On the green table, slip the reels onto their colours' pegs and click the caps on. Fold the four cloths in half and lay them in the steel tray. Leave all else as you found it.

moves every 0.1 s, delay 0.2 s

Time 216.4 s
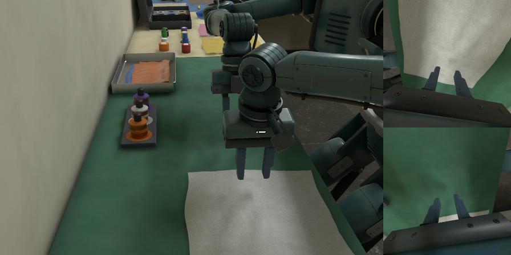C526 R528600445502598483600499505033e522555529 L530599396499598518400500495035e591537343

B500533500
B500531500
B500529500
B500526500
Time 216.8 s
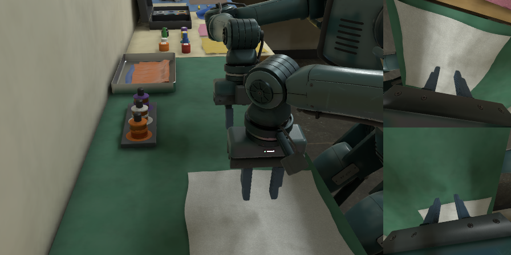C526 R529600433502598483600499505033e523555515 L530599383499598518400500495035e592537329

B500523500
B500520500
B500517500
B500514500
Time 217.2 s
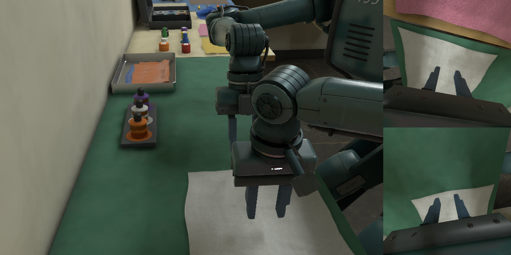C526 R529600422502598483600499505033e523555505 L531599373499598518400500495035e592537319

B500510500
B500506500
hold
hold
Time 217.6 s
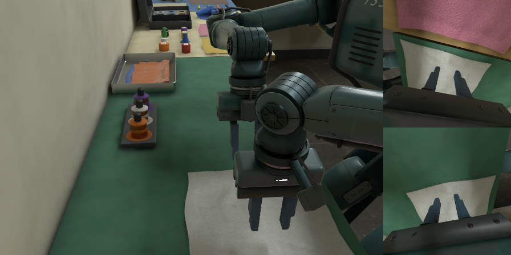C526 R529600417502598483600499505033e523555501 L531599367499598518400500495035e592537314

hold
R500501500 L500501500
R501502500 L500502500
R502504500 L500504500
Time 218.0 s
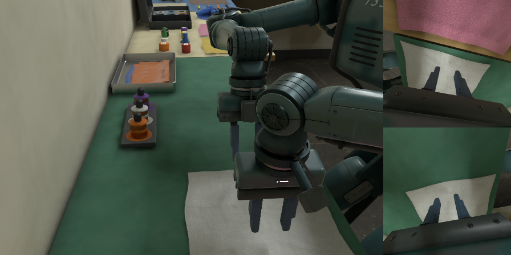C526 R529600417502598483600499505033e523555501 L531599367499598517400500495035e592537314

R502506500 L501506500
R503508500 L501509500
R503509500 L501510500
R504510500 L500511500
